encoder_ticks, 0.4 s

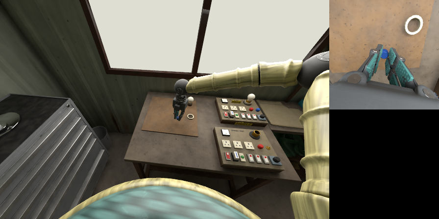R joints 107 23 60 105 100 64 96, 690 15 82, 1 1 -100, -34 -94 -1, 18. Torso joints 641. Base. Camera 130 13 692, 70 12 -71, 17 -99 0
3265,2314,2734,3246,3184,2777,3136,18,641,0,0,2048

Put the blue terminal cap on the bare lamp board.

3283,2453,2723,3339,3146,2804,2602,16,640,0,0,2048
